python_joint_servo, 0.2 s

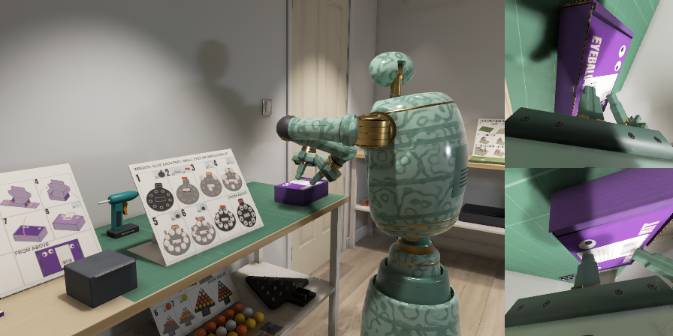R joints 87 35 -86 92 122 -64 -25, 533 -41 886, -1 64 -76, -100 0 1, 0. L joints 103 4 -113 124 81 -119 77, 434 -4 882, 71 0 -70, 70 0 71, 0. Torso joints 256. Base. Camera -386 1436 1249, 62 -77 -18, -78 -62 -1
right.servo_j([1.521, 0.617, -1.502, 1.604, 2.131, -1.110, -0.444])
right.gripper.move(0.000)
left.servo_j([1.798, 0.074, -1.981, 2.168, 1.410, -2.080, 1.346])
left.gripper.move(0.000)
torso.move(0.256)
base.move(0.000, 0.000, 0.000)

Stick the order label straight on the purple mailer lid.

right.servo_j([1.517, 0.615, -1.500, 1.593, 2.135, -1.113, -0.454])
right.gripper.move(0.015)
left.servo_j([1.802, 0.075, -1.976, 2.173, 1.424, -2.076, 1.344])
left.gripper.move(0.015)
